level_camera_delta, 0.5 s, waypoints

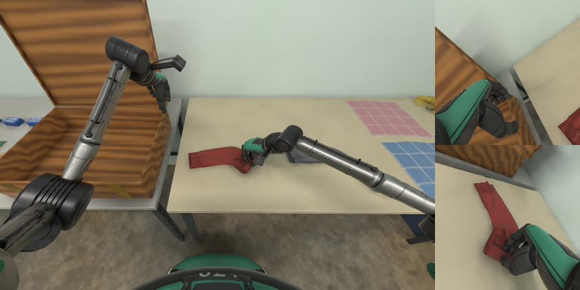R 128 530 360, 5 100 -5, -66 7 75, 7, tips 15 35 124, 21 56 125, 4 57 125, -12 52 122, -28 54 109. L -181 332 468, -1 100 0, 6 0 -100, 51, tips 15 -14 124, 21 -79 125, 4 -80 125, -12 -80 121, -27 -82 109. Base. Head 0 45. Camera 1337, 0 76 65, 100 0 0

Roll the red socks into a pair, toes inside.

R501505500510500510508t500497500i500506500m500505501r500509500l500509500 L500501500500499500500t500500500i500500500m500499500r500500500l500500500 B500500500
